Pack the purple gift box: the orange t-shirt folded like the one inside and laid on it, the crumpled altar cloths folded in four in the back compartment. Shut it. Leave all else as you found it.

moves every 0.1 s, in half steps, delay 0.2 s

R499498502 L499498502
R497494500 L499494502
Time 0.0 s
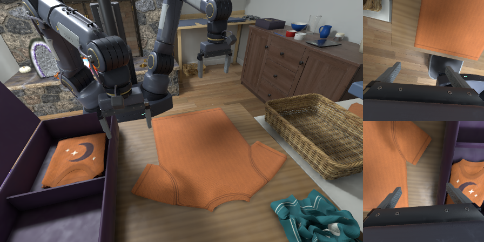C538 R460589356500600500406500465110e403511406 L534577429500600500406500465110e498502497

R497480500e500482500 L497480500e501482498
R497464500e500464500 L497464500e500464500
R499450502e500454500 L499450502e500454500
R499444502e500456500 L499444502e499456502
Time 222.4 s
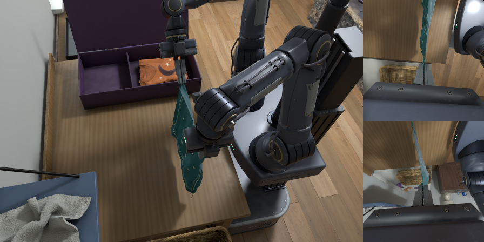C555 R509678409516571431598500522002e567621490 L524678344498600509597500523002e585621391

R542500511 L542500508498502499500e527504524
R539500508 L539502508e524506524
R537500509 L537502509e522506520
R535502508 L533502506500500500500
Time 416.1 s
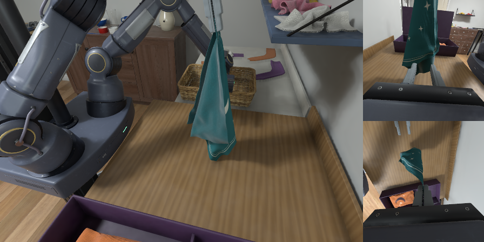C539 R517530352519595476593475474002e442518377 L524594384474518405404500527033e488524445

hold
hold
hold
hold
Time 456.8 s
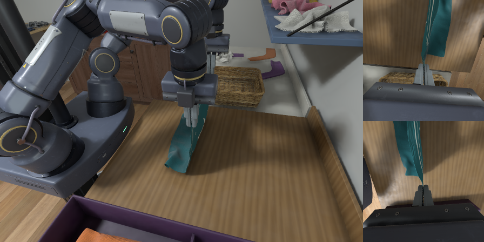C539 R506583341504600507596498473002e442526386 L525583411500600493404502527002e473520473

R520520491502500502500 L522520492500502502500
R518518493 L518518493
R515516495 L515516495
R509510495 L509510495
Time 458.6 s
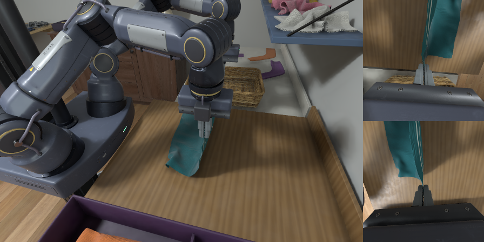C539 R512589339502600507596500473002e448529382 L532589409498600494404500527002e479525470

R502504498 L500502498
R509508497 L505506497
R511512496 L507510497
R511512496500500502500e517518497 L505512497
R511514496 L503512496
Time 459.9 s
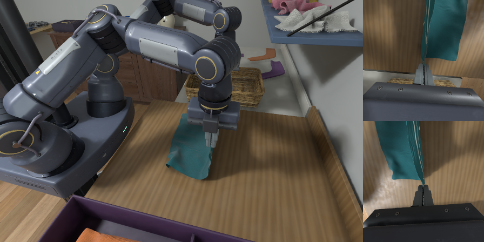C539 R516598339503600506596499473002e452534383 L533598408499600492404501527002e482529471

R483518503499500496500 L479518504499500496500
R483518505499500496500 L479516504499500494500
R481518503499500496500 L479518504
R479518502499500494500 L477518504499502494500
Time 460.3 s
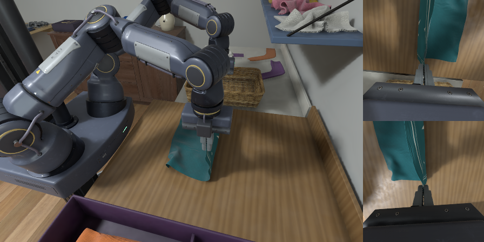C539 R513602340506600505596496473002e450535386 L529602410502600492404504526002e479528474

R477518504499500494500 L477518504499500494500
R477518506499500494500 L475516504499500494500
R477520504497500495500 L477518504499500494500
R479520504497500493500 L477518504497500493500
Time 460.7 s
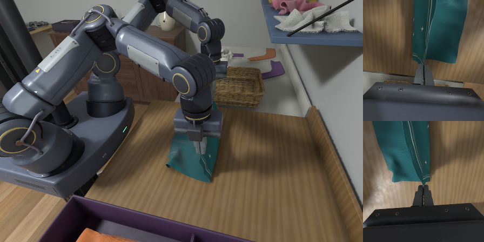C539 R509606341510599504596492473002e446535390 L525606411506599491404509527002e476527477

R479518504497500491500 L477518506497500493500
R477516504499500492500 L479516504497500493500
R479518504499500494500 L479516504499500492500e488498512
R481518505497500493500 L479516504499500492500
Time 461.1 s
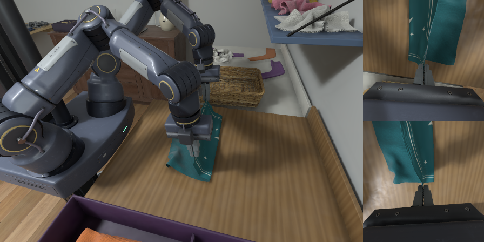C539 R505610342515599503595486473002e442536394 L521610412511599489405514526002e472525479

R479516502497500493500 L481516505497502491500
R479514502499498494500e485510518 L481516503497502493500
R481516503499498494500e485510518 L481516503499500494500
R483514503497500493500 L483514503499500494500
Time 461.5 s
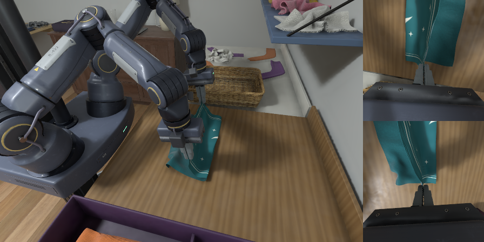C539 R501614343520598502595481473002e438537398 L517614413517598487406519527002e469524481

R483512503499502494500 L483510503499500496500
R486510501499500496500 L486510501499500496500
R487510502499500496500 L487508502499500496500
L492504501
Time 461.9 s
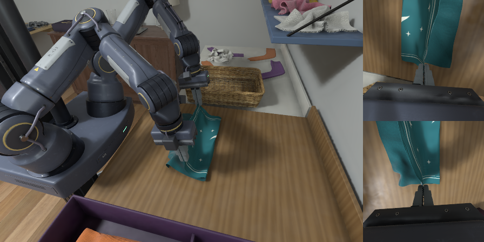C539 R498617344524597500594477474002e435538400 L514617414520597487406523526002e468523481

hold
hold
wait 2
R502494498 L502492498
R507488495502498502500 L507484497502500502500
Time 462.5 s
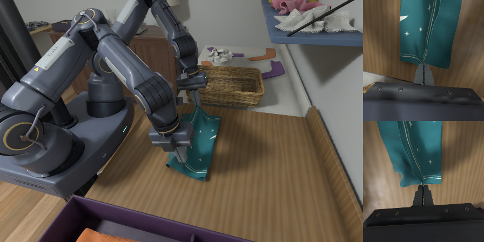C539 R497618344525597500593476473002e434539401 L513618414521597486406524526002e467523482

R511484496503498505500 L511478496503500505500
R513484494503500507500 L511476494503500505500
R515482495501500506500 L511474494501500506500
R515480495501500506500 L513472494501500506500
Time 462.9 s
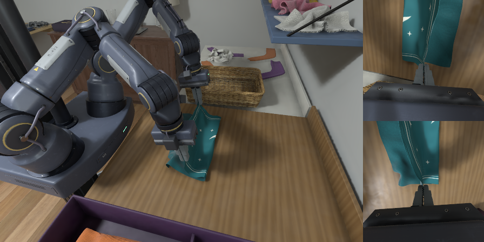C539 R500615343522598501594480474002e437537399 L515614414518598488406521526002e468522481

R515480495503500507500 L515472495503500507500
R515480495503500507500 L515472495503500507500
R516478493503500507500 L515472495503500507500
R515478495503500507500 L516472493503502507500
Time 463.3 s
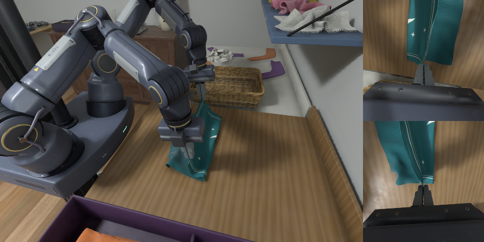C539 R503611342517599503595485473002e440536395 L519608413513599489405516526002e469523479

R519476493503500507500 L518470493503502507500
R519476493503500507500 L519470493503500507500
R522472492503498507500 L521466494503500507500
R522470492501498506500 L522466492501500506500
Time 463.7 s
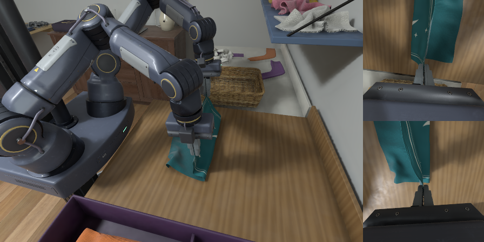C539 R508607341511599505596490473002e444535391 L523602412508599491404510527002e472524477

R524468490501500506500 L524466492501500506500
R524470492503500507500 L524468492503500507500e525514484
R521474494503500507500 L522472492503500507500
R517478495501500504500 L518476493501500506500
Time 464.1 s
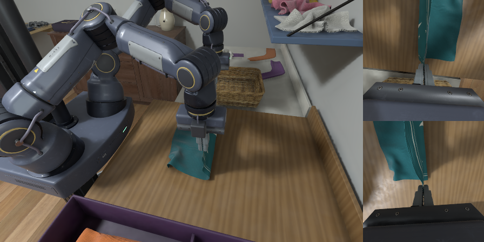C539 R513600340506600506596495473002e449533385 L528596410503600492404505527002e476525474

R509484495501500504500 L511484496501500504500
hold
R496504499500500500500 L494506499500500498500
R489514502499500496500 L486516501499500496500
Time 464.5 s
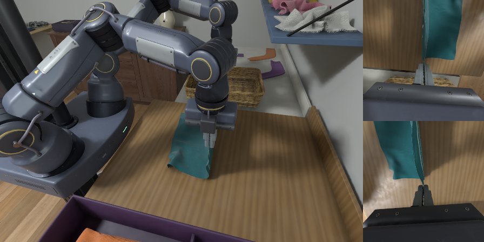C539 R516597339503600507596499473002e451533382 L531593409500600493404502527002e479526472

R483522503499500494500 L477526504499500496500
R479528504499500494500e490512523 L473532505499500494500
R479530504499500496500 L473532505499500494500
R479528504497500495500 L475530506499500494500
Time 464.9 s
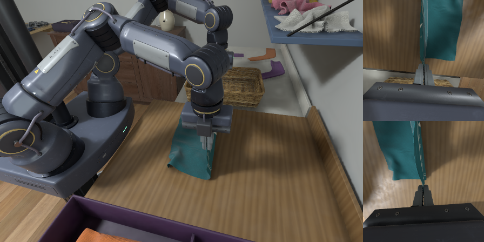C539 R513602340507600506596495473002e449534386 L527598410503600492404505527002e477525474

R479524504497500493500 L475530506497500493500
R479522504497500491500 L475528506497500493500
R479522502497500491500 L477524506497500491500
R479520502497498491500 L477522504499502492500e487500514
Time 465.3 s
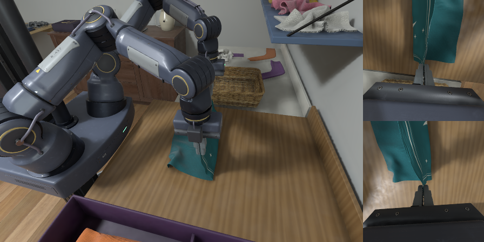C539 R509607341511599504596490473002e446536391 L523605412508599491404510527002e473524477

R479520504499500492500 L477522504499502492500
R479518504499500494500 L477522504497500493500
R479518504499500494500 L479520504497500493500
R479518504497500493500 L479520504499500494500
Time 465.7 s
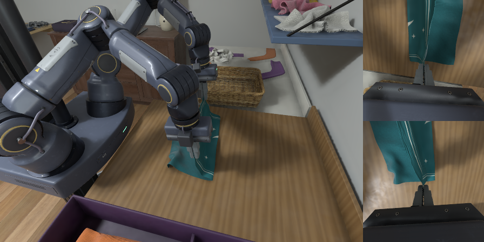C539 R505612342517599503595485473002e442536394 L518610413513599489405516527002e470523480

R479518504497500493500 L479520504499500494500
R479516504497500493500 L479518504499500494500
R481514505499500494500 L481518505497500493500
R481512503499498494500 L483514503497500493500
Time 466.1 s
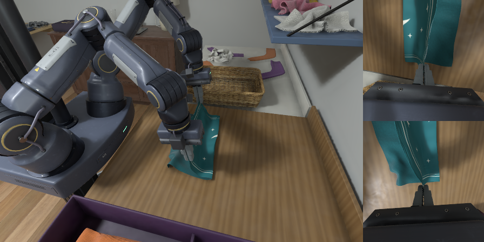C539 R501616343521598501594480474002e438537398 L514614414518598488406520527002e467522481

R482512501499500496500e488508512 L483512503499500494500
R484510501499500496500e490510512 L484510501
L490506500500500498500
L496502499
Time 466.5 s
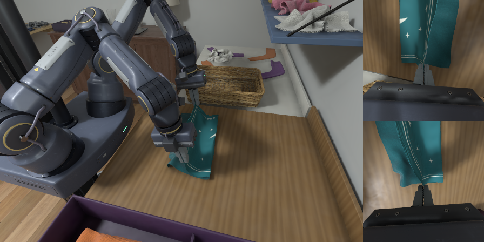C539 R498619344525597500594476474002e435538400 L511617415521597487407524526002e465521481

R498500500
hold
hold
hold
Le504514511
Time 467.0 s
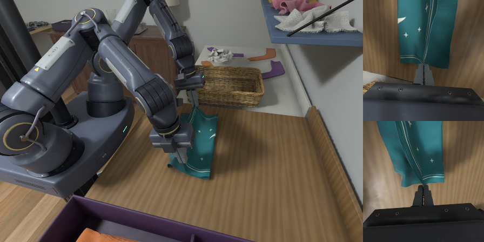C539 R498619344525597500594476474002e435538401 L511618415522597487407524526002e465521481

Le510534526
Le516552537
Le517562540
Le518566538
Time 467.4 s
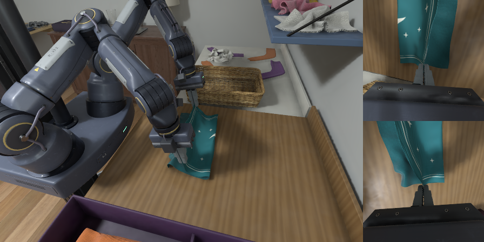C539 R498619344525597500594476474002e435538401 L511618415522597487407524526002e467527486

Le518572536
Le519574532
Le519578528
R494502499499500496500 L494502499499500496500
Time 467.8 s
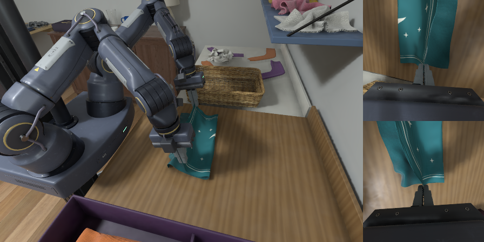C539 R498619344525597500594476474002e435538401 L511618415522597487407524526002e471541493

R490506500499498494500 L491506503499498494500
R487508502497498491500 L487510504499498492500e490506510
R487510504498498489500 L487512504498498489500
R485514503498496487500 L485514503496498487500
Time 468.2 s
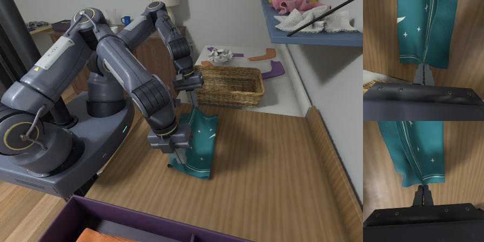C539 R496620344528596500593472475002e433538402 L510619416525596487407528525002e471548496

R483514503498496487500 L483514505498496487500
R483514503496496487500 L483516505498496487500
R483512503496496487500 L483516505496496487500
R481512505497498485500 L483516505496498487500
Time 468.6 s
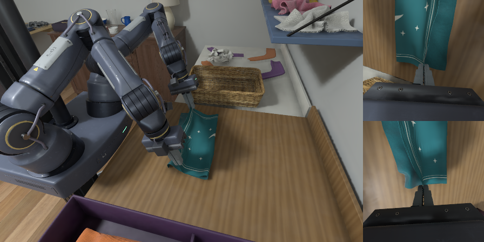C539 R493623345537593499591464478002e429540405 L507622417534593485410537522002e468548499

R481514503497498485500 L483514503496500487500
R483514503496500487500 L484514501496500487500
R483512503498500487500 L484514501499500486500
R483510503498500487500 L486512501498500487500e496534513
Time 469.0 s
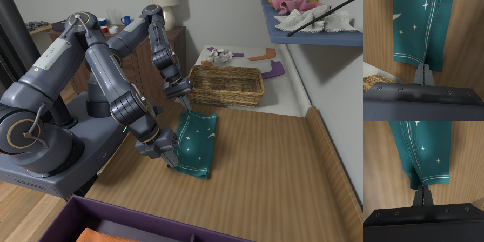C539 R490626346546589497587455480002e425542408 L504626418542589483413545520002e466552501

R484510501498500487500 L487510502498500489500e493544517
R487510502498500489500 L489510502498500489500e493548515
R490508500497500491500 L492508501497500491500e492542513
L494504499499500494500e494528511
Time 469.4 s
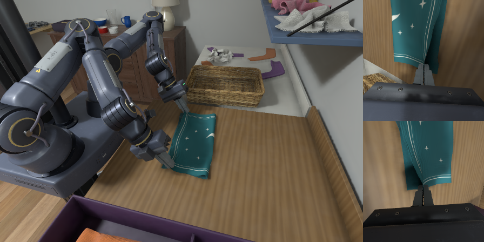C539 R487628347553585495583447481002e421547412 L501629418549585481417552519002e465560504

R496500499 L496500499e497512504
hold
hold
R502498498500500498510 L504496499500500500510
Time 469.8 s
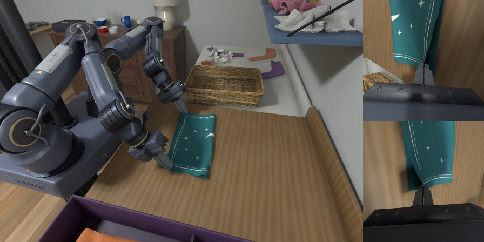C539 R487629347555584495582446482002e420549413 L501629418552583481418555519002e464563505

R509496495500500498513 L509496497500500500513
R511496496500500500500 L509494495
R507494497500500500514 L507494495500500500520
R502492498 L505492497
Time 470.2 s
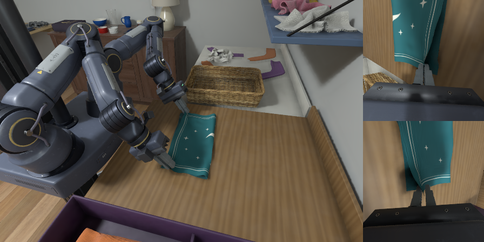C539 R488629347555583495582445481015e421549412 L502629418551584481418554519011e465563505

R500492498 L500492498
R498492500502500502500 L496490499500500502500
R492492501501500504500 L492490501501500504500
R485490503501500506500 L485488503503498505500
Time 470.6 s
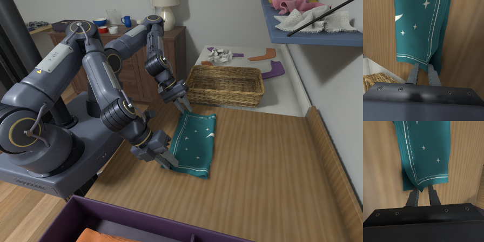C539 R489627347554584495582446481022e421547411 L503628418551584481418554519022e465561505

R479488504501500506500 L479488504503498507503
R479484504503500507500e484478497 L477486504501500508500
R479484502503500509503 L479484502501500508500
R485484503502502511500 L485482503503502509500
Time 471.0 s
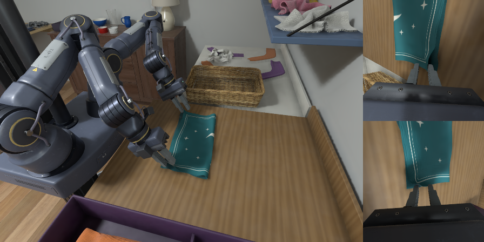C539 R486625348551586496584450481022e418542410 L500625419547587482415550519022e463556504

R492482501504504511505 L494482501505504509503
R498478500504506513500 L498480500506506513500
R498478500505508515508 L499478496507508516500
R498476500505510517500 L501474496507508516500
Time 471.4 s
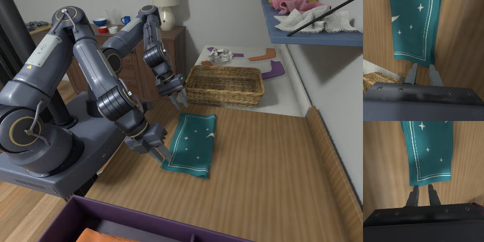C539 R484621348543590497588457478022e417536408 L498622419540590484412543522028e462550503

R498474498505510517500 L501472496507508516505
R500472498503510515500 L501472494508510514500
R498472498505510515505 L503470492508510514500
R498470498505510517500 L508468491507510516500
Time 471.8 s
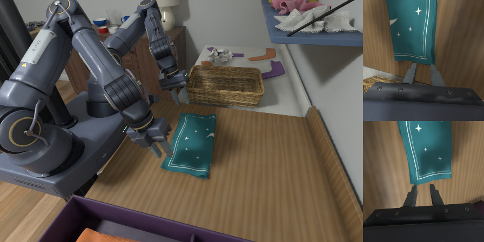C539 R484616348532595497590469470030e418531405 L498616419529595487410532530033e463544500

R500468498505510517500e514496492 L508468491507508516505e521494483
R502466498505510517500e516498493 L510466492507508516500
R500464498505510517505 L512462490507508516500
R500462498505510515500 L517460487508508514500
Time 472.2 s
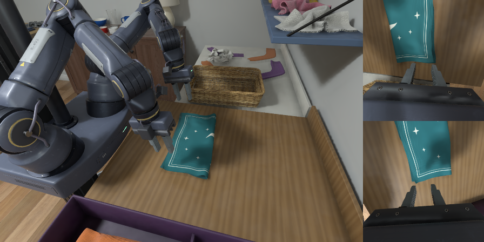C539 R484610348520598499591481462035e421530403 L501610417517598490409520537038e467542496

R502464498505508515500 L517462487508508514500
R501478496 L510476492505506509500
R498490498501502504500 L503490496501502504503
L498498500500500500500
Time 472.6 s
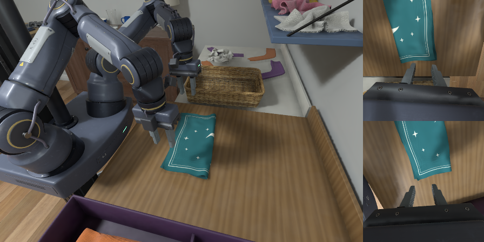C539 R485603348510600501590492457040e424528400 L504603415507600494410509543038e472539491

hold
hold
hold
hold
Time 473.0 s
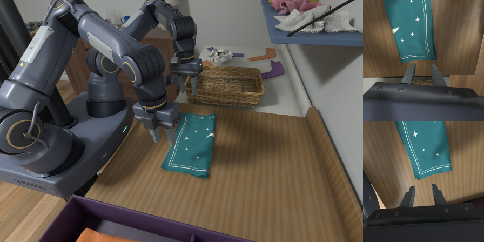C539 R485603348509600501590492456040e424528400 L504603415507600494410509543041e472539491

hold
R498500500
R502500502502498498500
R505500509505496495500
R507500516510494492500
R510502522514494490500
R515500529519492487500e502484488
